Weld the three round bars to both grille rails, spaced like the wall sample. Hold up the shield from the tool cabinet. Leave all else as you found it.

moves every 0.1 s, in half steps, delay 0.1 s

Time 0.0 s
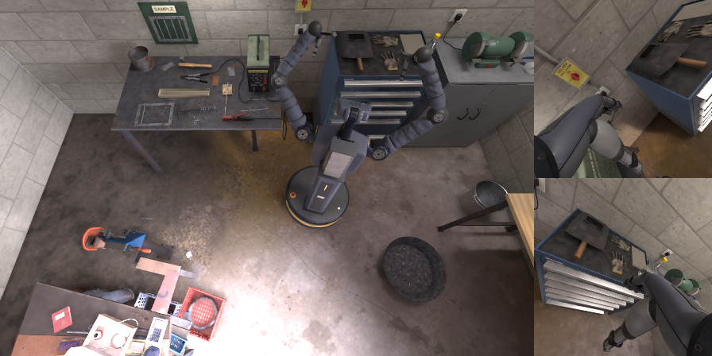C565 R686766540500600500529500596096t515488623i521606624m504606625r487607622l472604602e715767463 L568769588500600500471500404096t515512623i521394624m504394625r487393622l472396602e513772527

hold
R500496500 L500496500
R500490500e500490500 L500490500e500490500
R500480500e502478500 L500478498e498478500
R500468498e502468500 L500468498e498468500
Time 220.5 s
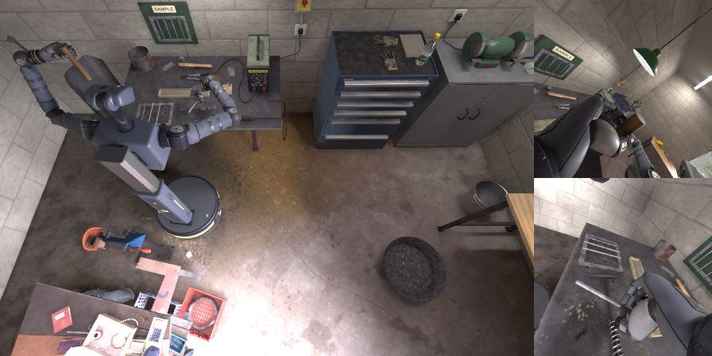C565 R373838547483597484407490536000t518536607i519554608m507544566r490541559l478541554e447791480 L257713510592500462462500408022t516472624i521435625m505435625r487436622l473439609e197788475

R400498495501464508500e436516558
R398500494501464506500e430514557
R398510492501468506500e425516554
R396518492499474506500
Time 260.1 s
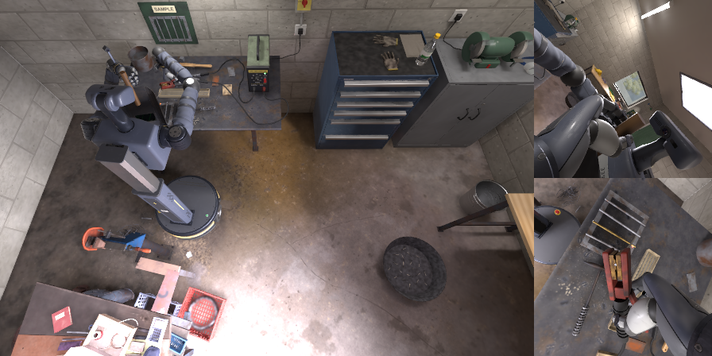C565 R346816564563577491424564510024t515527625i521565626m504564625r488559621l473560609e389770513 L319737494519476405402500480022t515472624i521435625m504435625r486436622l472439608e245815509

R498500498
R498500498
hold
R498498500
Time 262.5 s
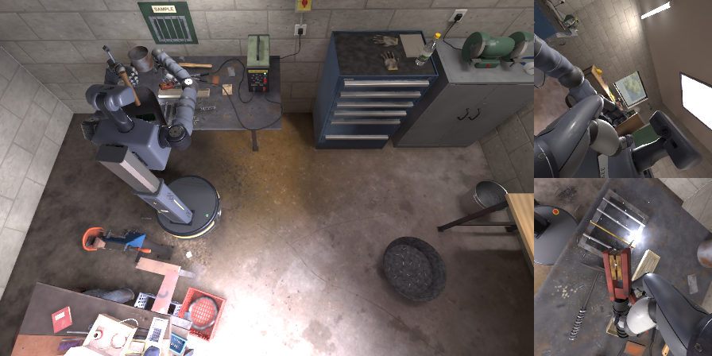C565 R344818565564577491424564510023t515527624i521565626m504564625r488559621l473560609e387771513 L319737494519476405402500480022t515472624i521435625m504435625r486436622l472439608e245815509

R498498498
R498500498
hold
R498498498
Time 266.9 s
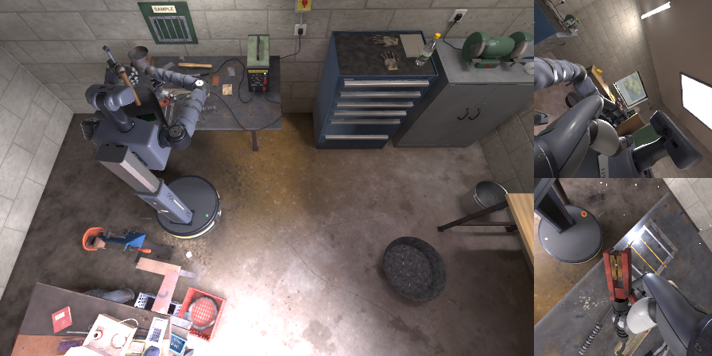C565 R341821535564576508424564491023t515527624i521565626m504565625r488559621l473561609e402772511 L319737494519476405402500480022t515472624i522435625m504435625r487436622l472439608e245814509

R498500498
hold
R498500498
hold
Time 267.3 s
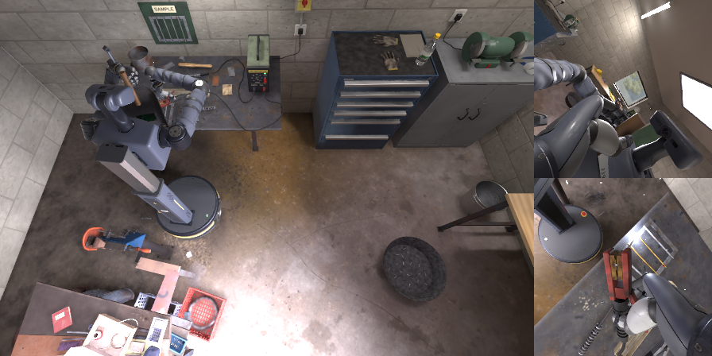C565 R341822535564576508424564491023t515527624i521565626m504565625r488559621l473561609e402772511 L319737494519476405402500480022t515472624i522435625m504435625r487436622l472439608e245814509

R498500498
hold
R496498499
R496498501
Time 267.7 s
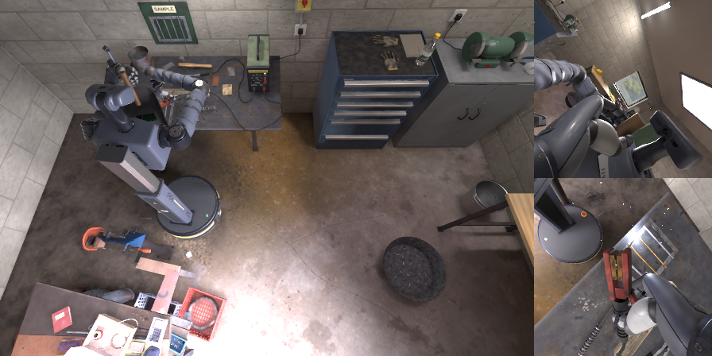C565 R340822535564576508424564491023t515527624i521565626m504565625r488559621l473561609e402772511 L319737494519476405402500480022t515472624i522435625m504435625r487436622l472439608e245814509

hold
R498500498
hold
hold
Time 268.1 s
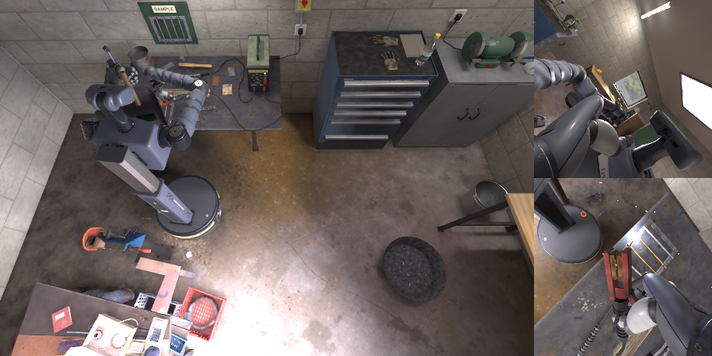C565 R340823535564576508424564491023t515527624i521565626m504565625r488559621l473561609e401772512 L319737494519476405402500480022t515472624i522435625m504435625r487436622l472439608e245814509

R498498498
R498500498
R498500498
hold
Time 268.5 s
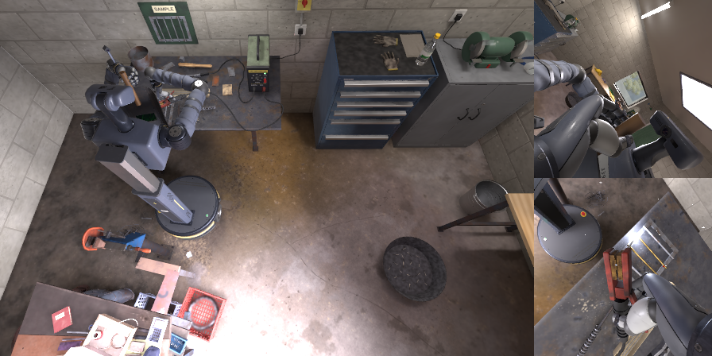C565 R339823535564576508424564491023t515527624i521565626m504565625r488559621l473561609e401773512 L319737494519476405402500480022t515472624i522435625m504435625r487436622l472439608e245814509

R498498498
hold
R498500498
hold
R498498498
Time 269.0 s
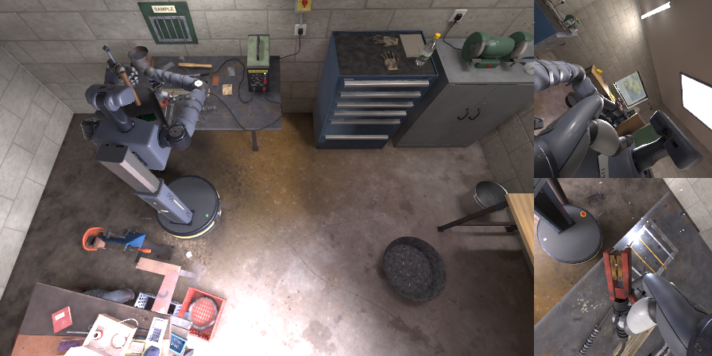C565 R339823535564576508424564491023t515527624i521565626m504565625r488559621l473561609e401773512 L319737494519476405402500480022t515472624i522435625m504435625r487436622l472439608e245814509

R498498500
R496498499
R498500498t499524492m501490495r500498499l501499500 Lt505463483i498522491m501508498
R498500498
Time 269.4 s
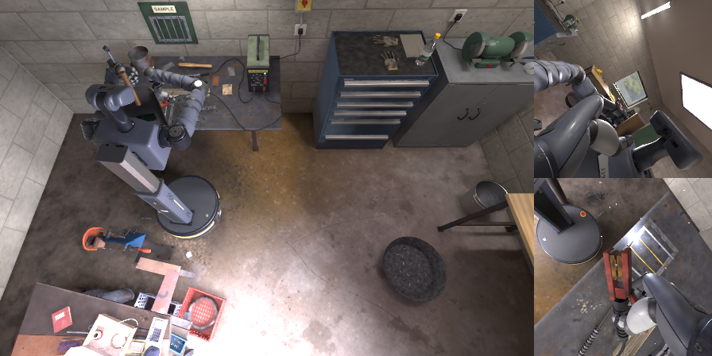C565 R339824535564576508424564491023t515527624i521565626m504564625r488559621l473561609e400773512 L319737494519476405402500480022t515472624i522435625m504435625r487436622l472439608e245814509

hold
R498498498
R498498498t500525492
R498500498
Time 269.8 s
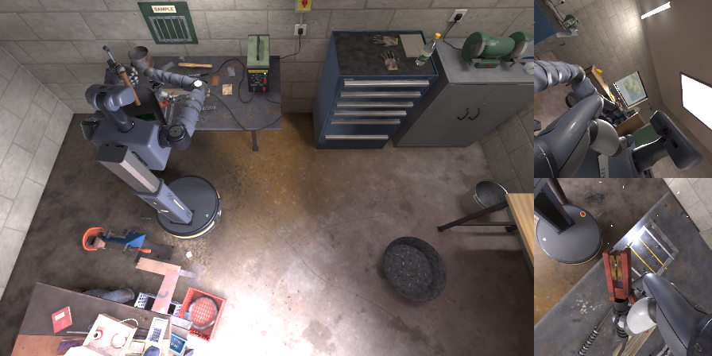C565 R338824535564576508424564491023t515527624i521565626m505564625r488559621l473561609e400773512 L319737494519476405402500480022t516472624i521435625m504435626r487436621l472439608e245814509

hold
R498498498
R496498501
R498498500
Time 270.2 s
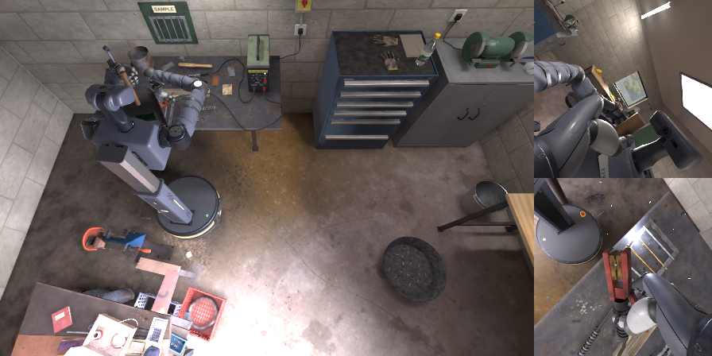C565 R338825535564576508424564491023t515527625i521565626m505564625r488559621l473561609e400773512 L319737494519476405402500480022t516472624i521435625m504435626r487436621l472439608e245814509

R504490497
R510478496
R518466501
R529462506
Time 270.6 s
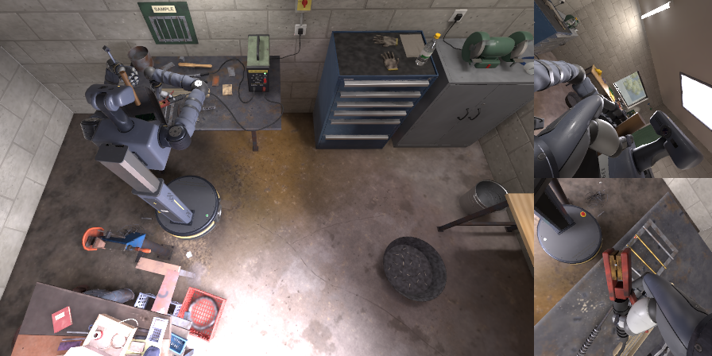C565 R340821535564577509424564491023t515527625i521565626m505564625r487559621l473561609e402772511 L319737494519476405402500480022t516472624i521435625m504435626r487436621l472439608e245814509

R555472516
R574490523e558492483
R566510520e548498484
R540522512
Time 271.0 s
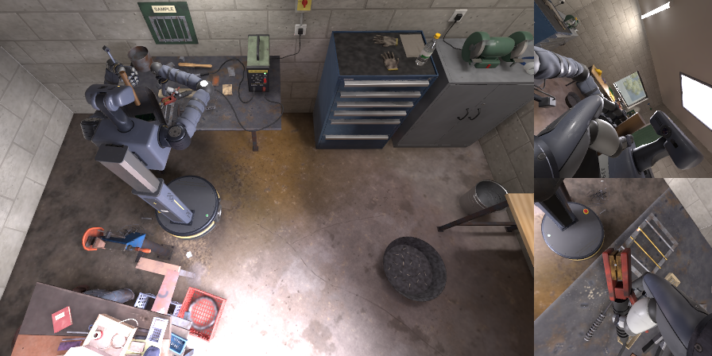C565 R352818539564577509424564491023t515527625i521565626m505564625r487559621l473561609e409770509 L319737494519476405402500480022t516472624i521435625m504435626r487436621l472439608e245814509

R517516503
hold
hold
R498496498500500500500
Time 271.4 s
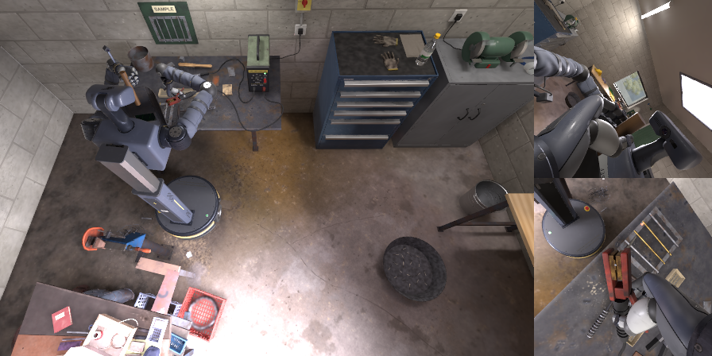C565 R355821540564576509424564490023t515527625i521565626m505564625r487559621l473561609e414771508 L319737494519476405402500480022t516472624i521435625m504435626r487436621l472439608e245815509

R500498500
hold
hold
hold
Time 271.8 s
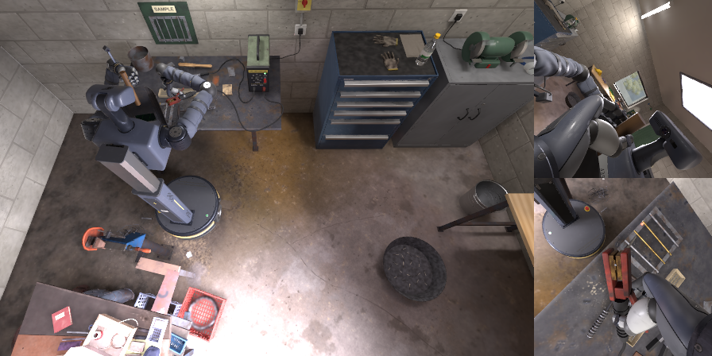C565 R355821540564577508424564490023t515527625i521565626m505564625r487559621l473561609e413771508 L319737494519476405402500480022t516472624i521435625m504435626r487436621l472439608e245815509

hold
R496498488
R493500481
R489504481
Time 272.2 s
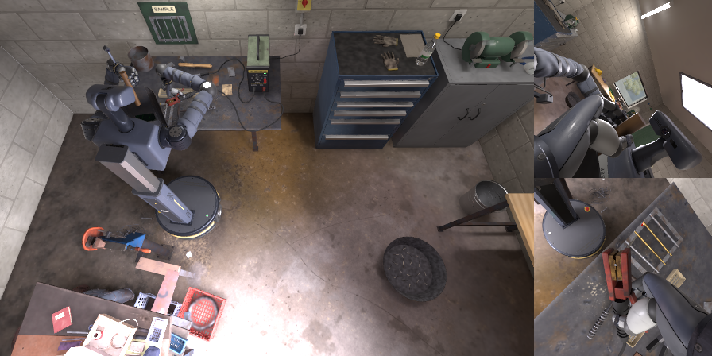C565 R355822539564577508424564490023t515527625i521565626m505564625r487559621l473561609e413772508 L319737494519476405402500480022t516472624i521435625m504435626r487436621l472439608e245815509

R488506486
R491508491
R493508497
R496504499
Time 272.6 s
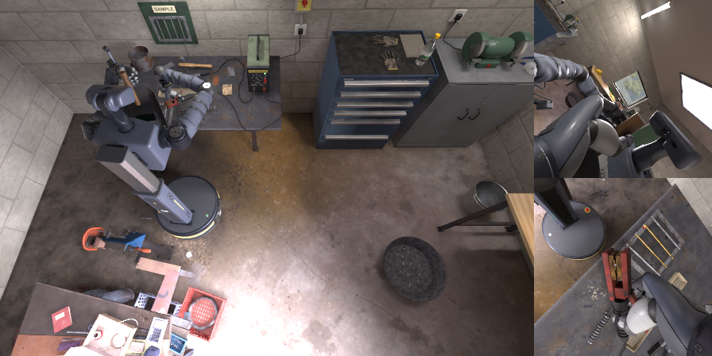C565 R353824537564576508424564490023t515527625i521565626m505564625r487559621l473561609e413773508 L319737494519476405402500480022t516472624i521435625m504435626r487436621l472439608e245815509

R498500498
R498500498
hold
R498498498 Lt504463483m500509496r501505499
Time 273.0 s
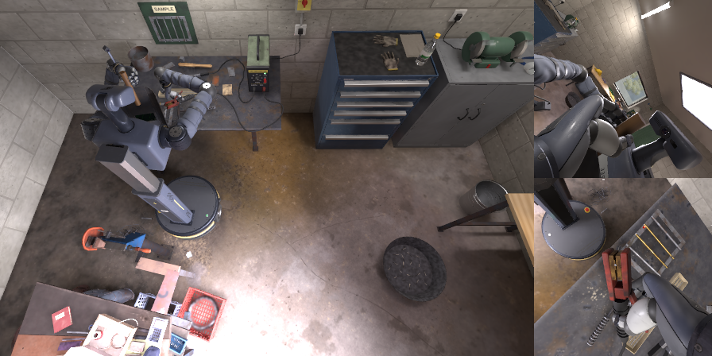C565 R353825537564577508424564490023t515527625i521565626m505564625r487559621l473561609e412773508 L319737494519476405402500480022t516472624i521435625m504435626r487436621l472439608e245815509

R498498498
R496498499
hold
R498500498
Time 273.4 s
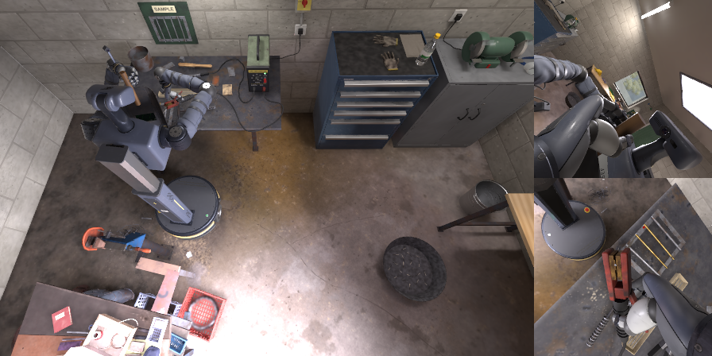C565 R352825537564577508424564490023t515527625i521565626m505564625r487559621l473561609e412773508 L319737494519476405402500480022t515472624i521435625m504435625r487436622l472439608e245815509

R498500498
Rt501525492m500491496l499499500
R498498498
hold
